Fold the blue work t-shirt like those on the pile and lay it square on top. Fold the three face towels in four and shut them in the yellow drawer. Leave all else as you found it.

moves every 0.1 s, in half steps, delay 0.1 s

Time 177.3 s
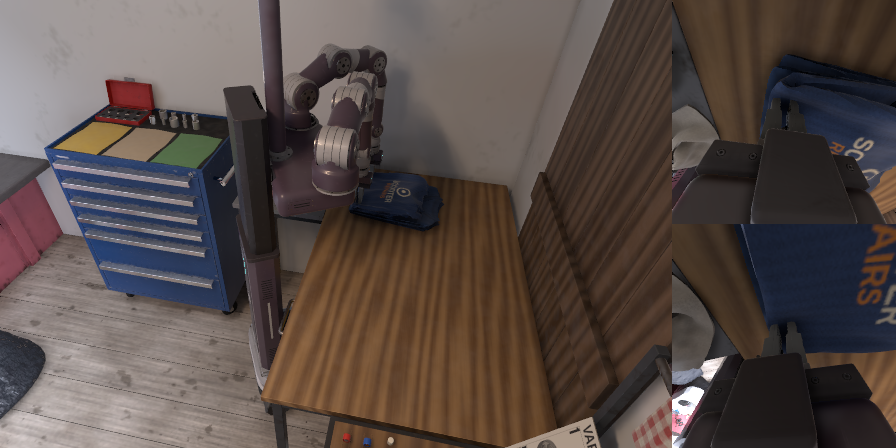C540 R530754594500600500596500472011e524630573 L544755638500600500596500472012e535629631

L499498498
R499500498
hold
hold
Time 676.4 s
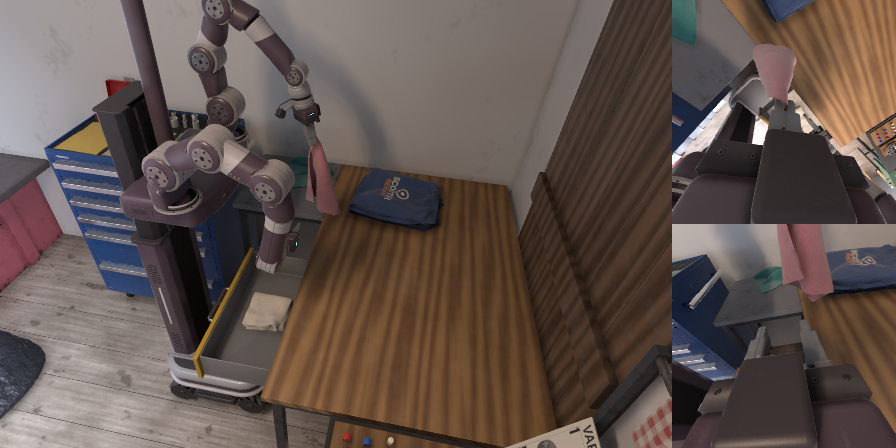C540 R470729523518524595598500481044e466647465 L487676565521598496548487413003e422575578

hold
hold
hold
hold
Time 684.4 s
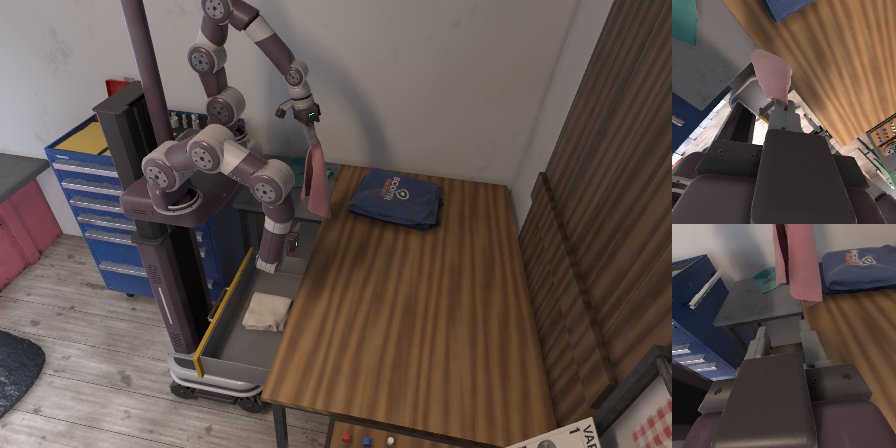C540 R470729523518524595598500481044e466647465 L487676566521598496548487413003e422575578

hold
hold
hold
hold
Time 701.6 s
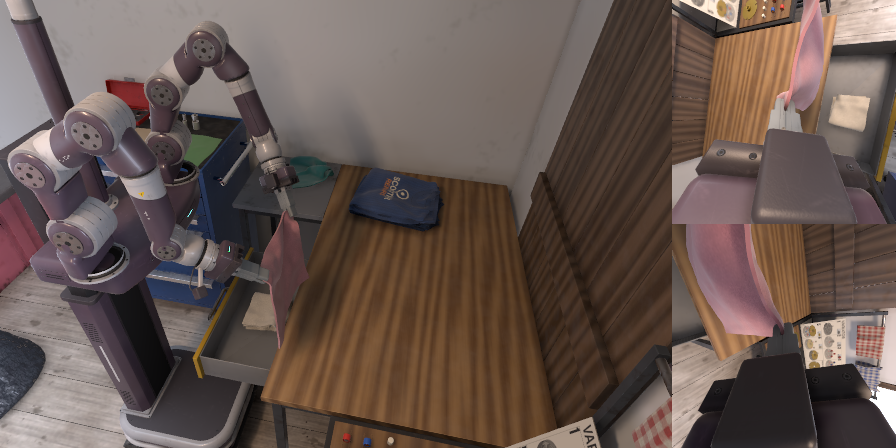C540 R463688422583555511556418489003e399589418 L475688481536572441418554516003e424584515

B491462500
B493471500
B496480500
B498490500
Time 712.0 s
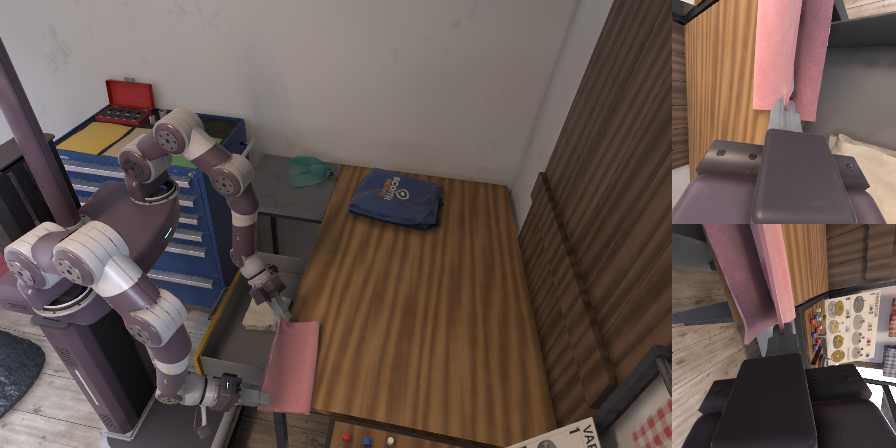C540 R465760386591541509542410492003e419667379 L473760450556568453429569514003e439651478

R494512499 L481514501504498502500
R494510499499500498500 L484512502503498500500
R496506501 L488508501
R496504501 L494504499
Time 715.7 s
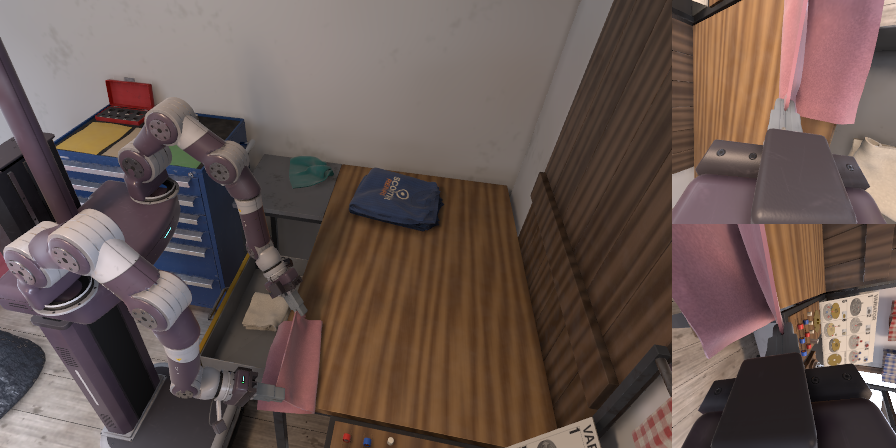C540 R474752386590543509544411492003e423658380 L484751448555568452428568514003e436644481

R471530501501500494500 L471530504
R474530502499500496500e489526495 L472532503503498498500e481530494
R480528503 L477528502504496499500
R484522502499500496500 L482522503
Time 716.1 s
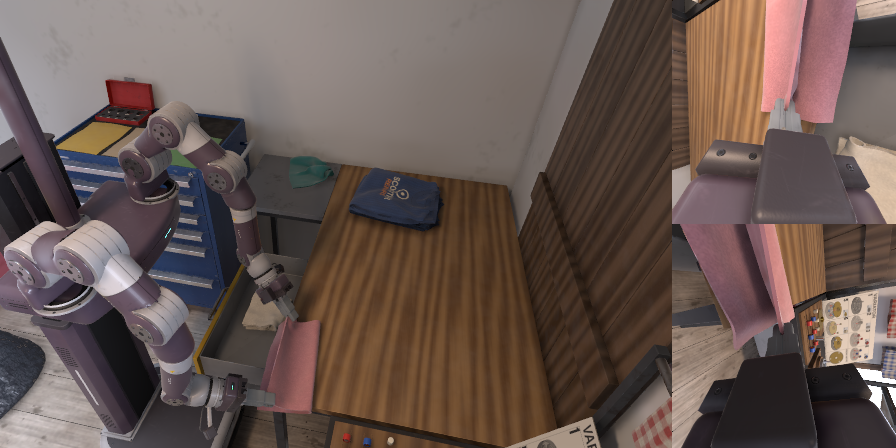C540 R469759386591540509541409492003e420667379 L478759449556568454428568514003e433651479

R490514500 L488514501502498499500
R494508499 L493510500
hold
R498498501
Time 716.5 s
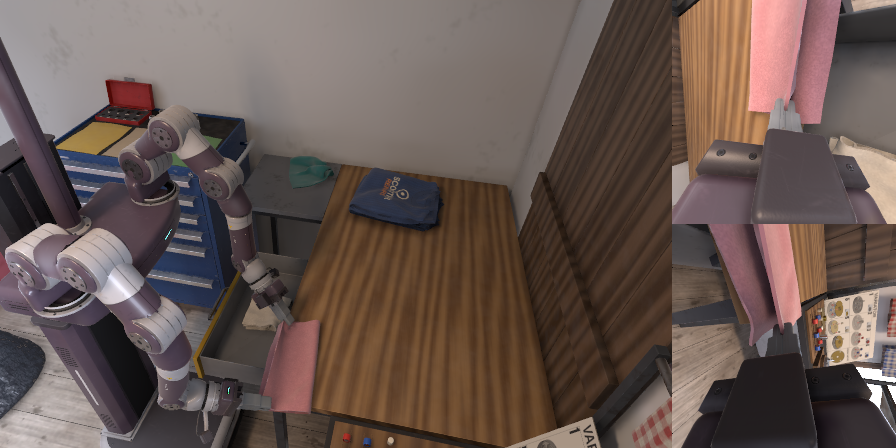C540 R466763386592539509539408492003e418672378 L475763449557569456428568514003e432654478

hold
hold
R500496500500500500510e498500501 L501496502500500500510e486500505
R503492500500500500516e501494502 L503494500500500500516
R501488502e504492502 L504490499
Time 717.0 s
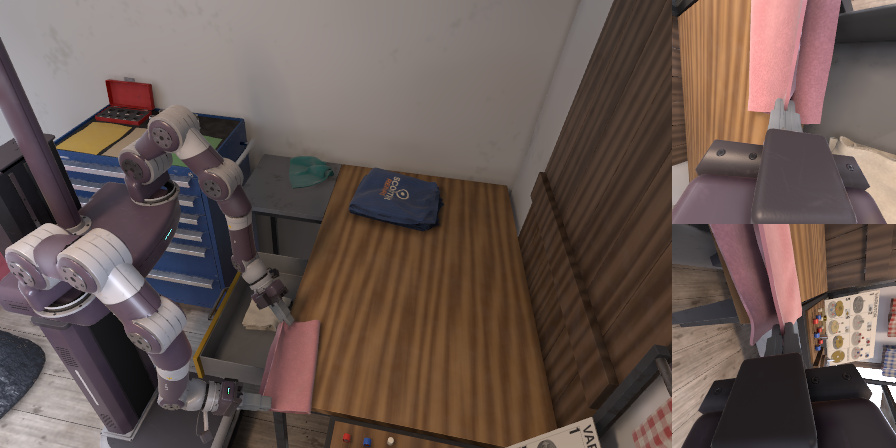C540 R467763386592539509540408492013e418672379 L475763449557569456428568514005e431655478

R501488502 L504492499
L503494500
R497498500 L500498503
R492498499 L494498505
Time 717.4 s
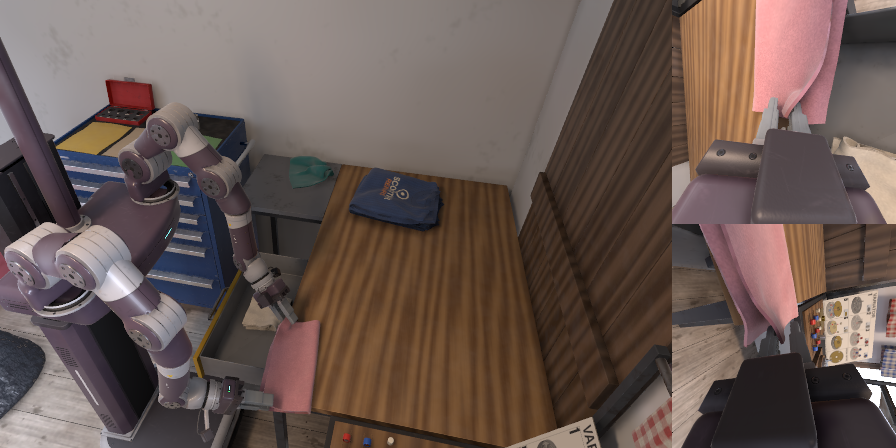C540 R467761386592539509540408492019e419670379 L476761449557569456428568514019e430653479

R487498499 L489498508
R483498500 L485498511
R477498499 L482498513
R472498498 L477498516
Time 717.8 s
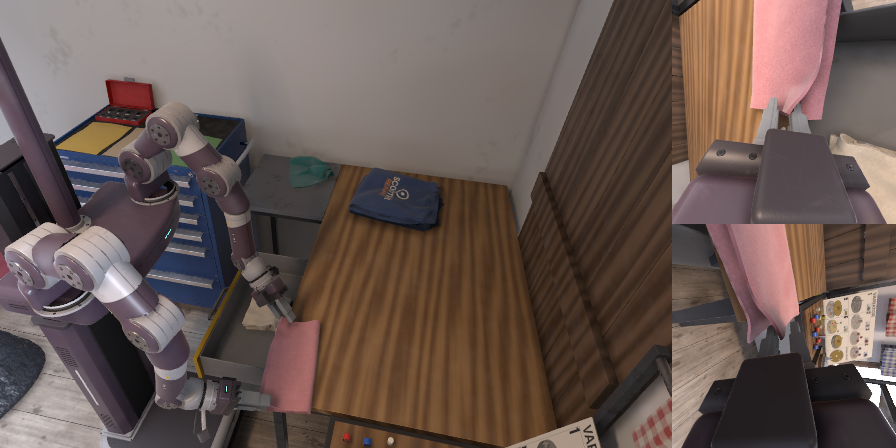C540 R465761386592539509540408493019e418670378 L474761450557569456428568514019e430653479

R469498498 L474498519
R472498498 L479498518
R474498499 L482500516
R482498499 L484500512
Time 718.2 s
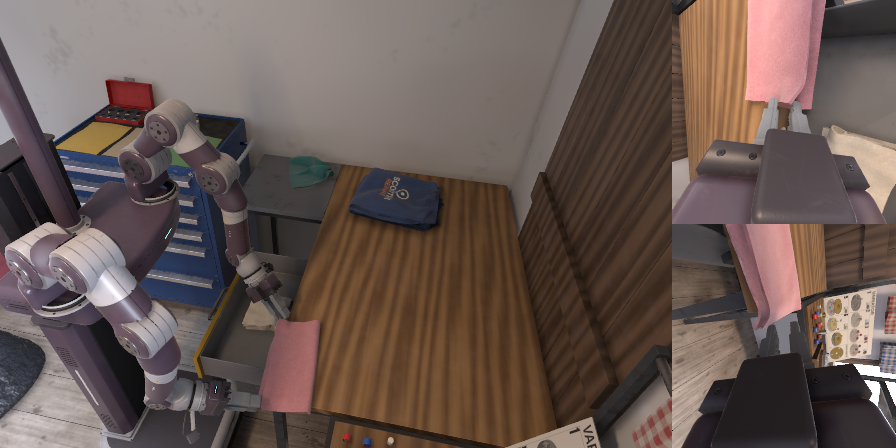C540 R459761385592539509540408493019e415671375 L470761454557569456428568514019e429653482

R488500501 L490498507
hold
hold
hold
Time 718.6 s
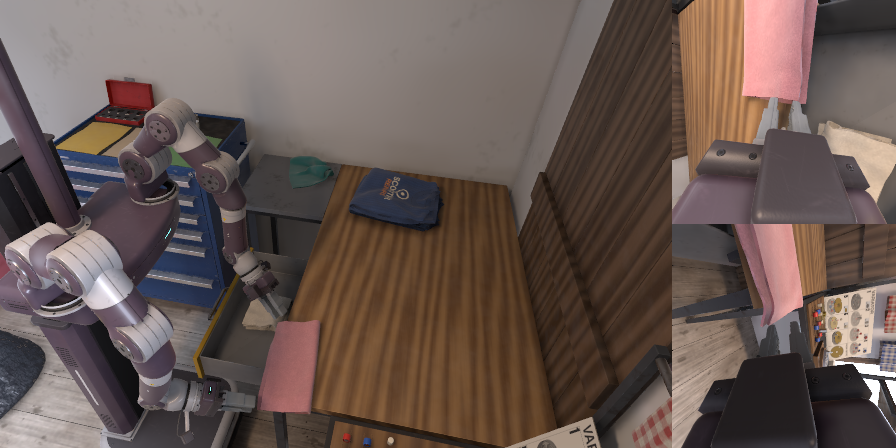C540 R456761385592539509540408492019e413671373 L468761455557569456428568514019e429653483

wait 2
R497498500503502500500 L496496505500502500500
R499498498507502502500 L494492512500504500500
R500498497512504506500 L494488522502508499500
R499498496516506508503 L492484530502514496503
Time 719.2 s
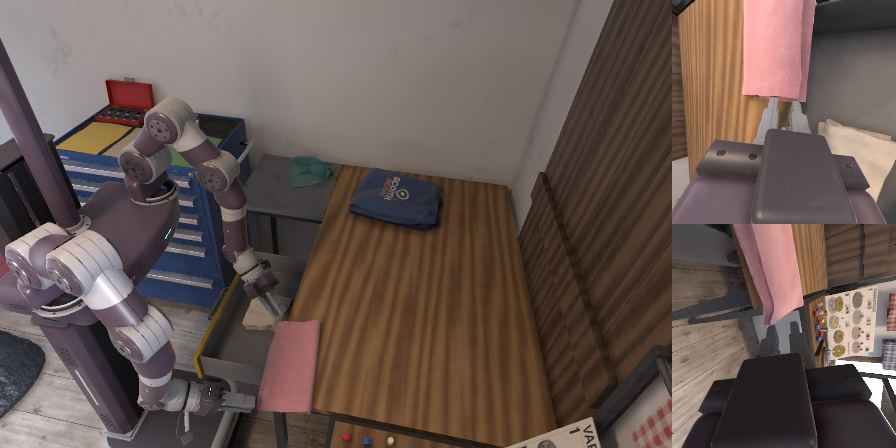C540 R456761385591540509540409490019e413671373 L467760457557569455428568515019e429652484

R501498494521508512500 L491480541502520496500
R502498493528508514500 L489474550502522496500
R502500493529508516500 L489474553503522498500
R501500492529510516500 L486474552503524498500
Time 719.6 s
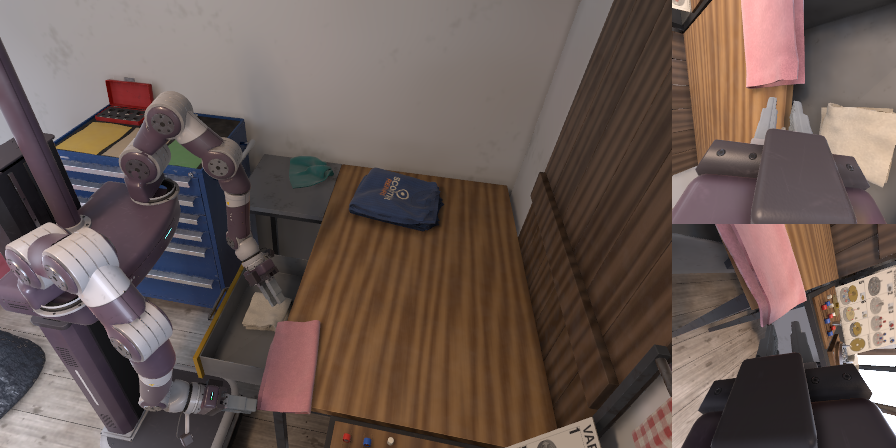C540 R456761383588546511547416473022e414667371 L465756465552569449433570525022e430648495

R501498492531510515500 L486474552505524496500
R502498493531508515503 L489474553506524495500
R502498493529508516500 L489474553506524495503
R501500492529510516500 L490474551506524495500
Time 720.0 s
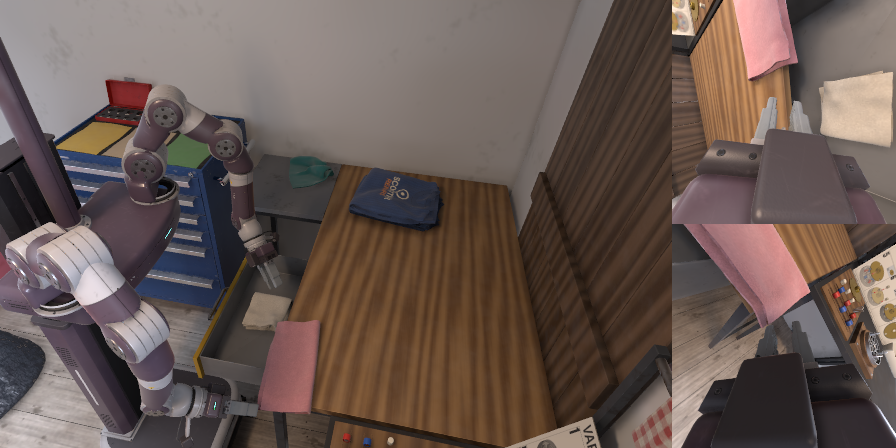C540 R457761381583553517554431451025e415663367 L462751477544570444441570540022e430642509

R501500492529510516500 L488476551506524495500
R502500493529508516500 L489476553506524495500
R502500493531508515500 L490476551508524494500
R502500493531510515503 L490478551509524496503
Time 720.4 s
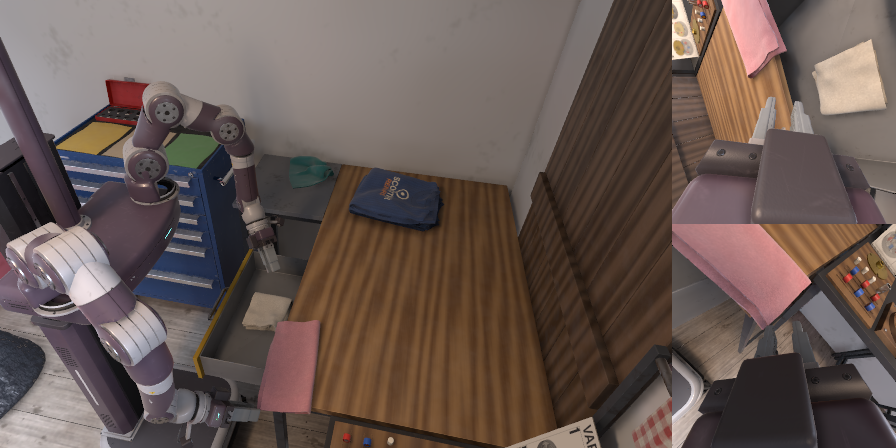C540 R458762380578559523557451434025e416659364 L460745489537571440452570553025e428636519

R502500496529510516500 L490478551509524496500
R502500496529508516500 L489480550511524495500
R504500495529508516500 L489480550511522495500
R504500495531510515500 L489480550511522495500
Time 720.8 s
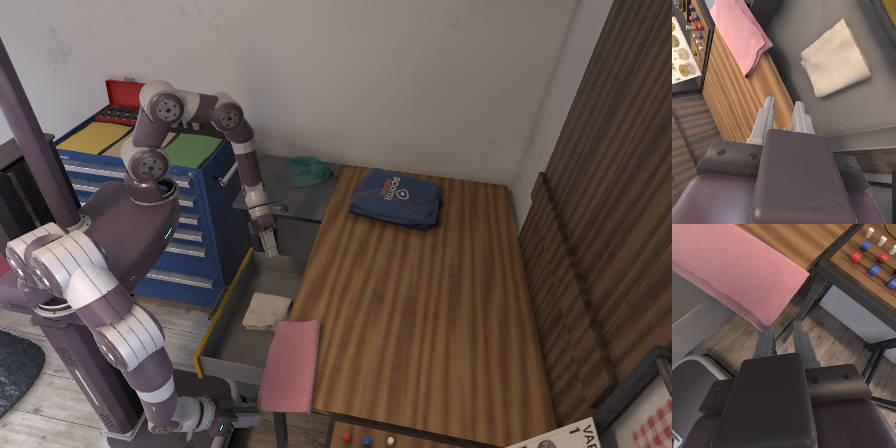C540 R459762378572561532556475421028e416658360 L457741500529574440466567566028e426631527

R504500495531510515500 L489482550511524495500
R502500496529508516503 L489484550511524495503
R503500498529508516500 L491484549514524495500
R504502499531510515500 L491484549514524495500
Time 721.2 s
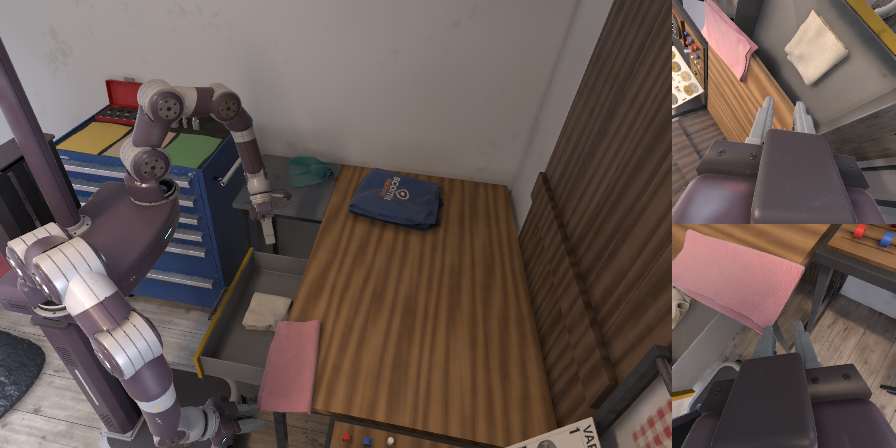C540 R460763377567562541551501414031e417658357 L455737511522578442481562576031e424626532

R506502498531510515500 L491484549514522495500
R505500496531510515500 L491486549514522495500
R503500498529510513500 L493488547514524495500
R504502499529510516503 L494488549515524497503
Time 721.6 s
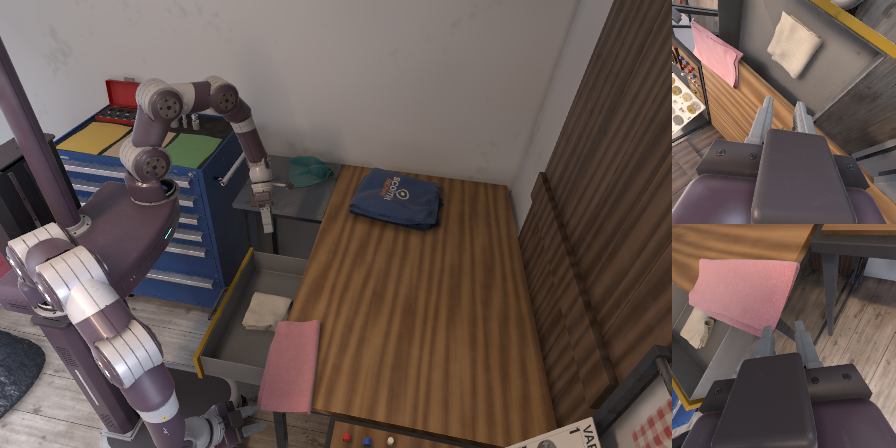C540 R461763377563559550543527414031e417661354 L452734522515583447497554584031e422623535

R506502501529508516500 L493488547515522497500
R506502501531508515505 L493488547516522495500
R506502501531510515500 L493490547516522495500
R506500501531510515500 L493490547516522495503
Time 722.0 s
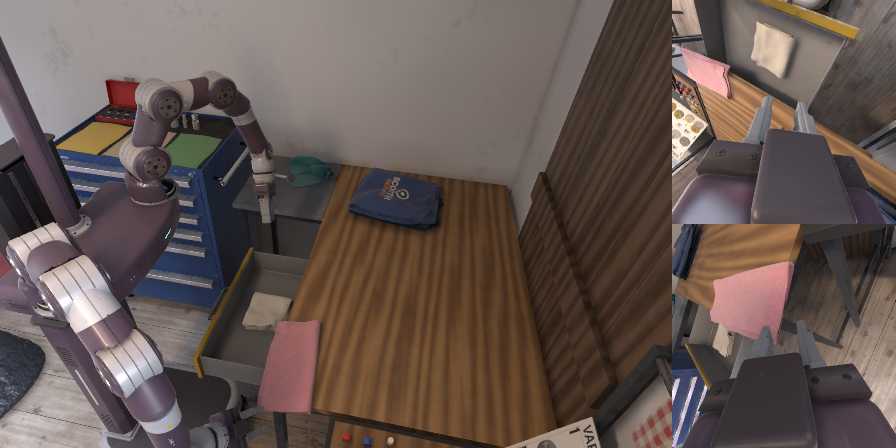C540 R463764377560554559532550420036e417666353 L450732533510588454513544589034e421620536

R506502501528510514500 L491492546518522497500
R506502501528510514500 L493492547516522498500
R506502501531510515500 L491492546516522498500
R507502502531510515503 L493494545518522497500
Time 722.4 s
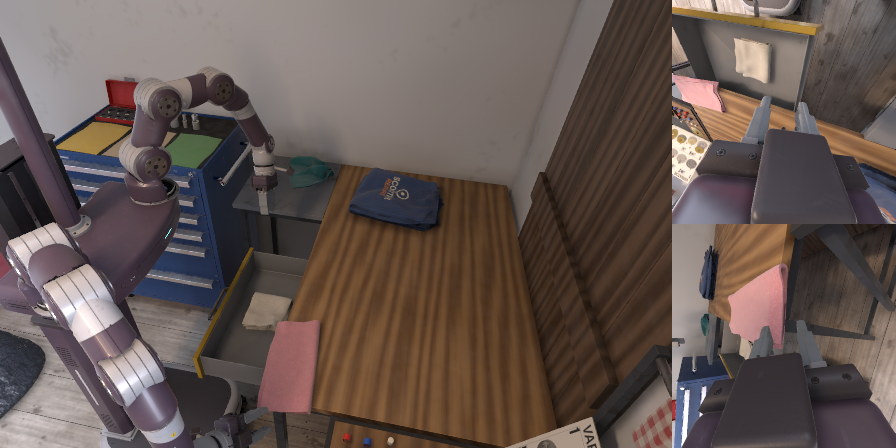C540 R465765377559548566519570432036e416672352 L449730543505593464529533590037e420618538

R505502504531510515500 L493494545519522499500
R505502504531510515503 L491494546517522500503
R507502502529510513500 L493494545517522500500
R507504502528510514500 L493496545517522500500
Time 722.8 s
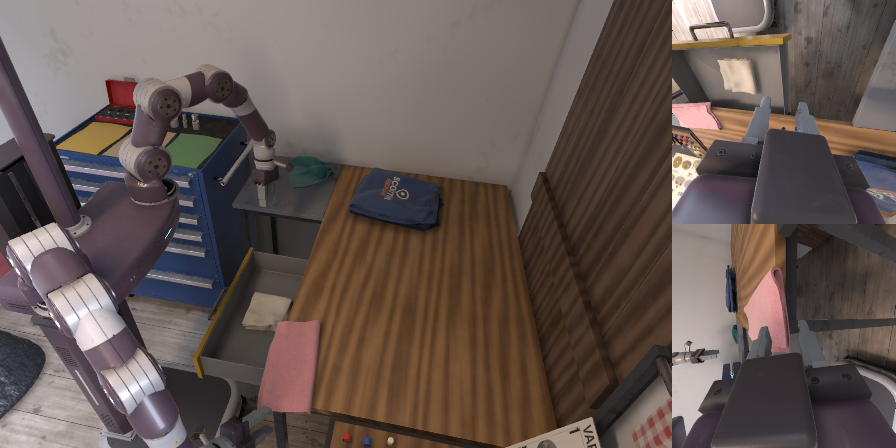C540 R466766378558538571505586450040e415679353 L447729553501597476545521587039e419616538

R507504502529510516500 L491496546518522501500
R507502502529510513500 L492496543518522501500
R505502504525508511500 L494496536516518501500
R504502502519506509500 L496496528510514500503
